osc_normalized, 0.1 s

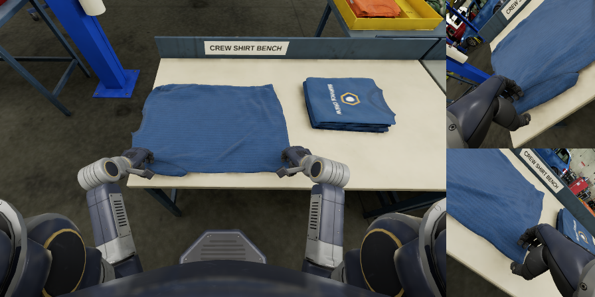R 390 -235 40, 0 0 -100, 100 9 0, 40, tips 15 19 124, 21 74 125, 4 74 125, -13 75 121, -27 77 109. L 385 276 40, -1 0 -100, -100 9 1, 40, tips 15 -20 124, 21 -75 125, 4 -74 125, -12 -75 122, -28 -77 109. Base. Head 0 60. Camera 98 0 685, 50 0 -87, 0 -100 0

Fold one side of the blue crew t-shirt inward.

[-0.002, -0.001, -0.010, 0.000, 0.000, 0.000, 0.16, 0.000, 0.000, 0.000, 0.000, 0.000, 0.000, 0.000, 0.000, 0.000, 0.000, 0.000, 0.000, 0.000, 0.000, 0.000, 0.000, 0.002, -0.010, 0.000, 0.000, 0.000, 0.17, 0.000, 0.000, 0.000, 0.000, 0.000, 0.000, 0.000, 0.000, 0.000, 0.000, 0.000, 0.000, 0.000, 0.000, 0.000, 0.000, 0.000, 0.000, 0.000, 0.000]
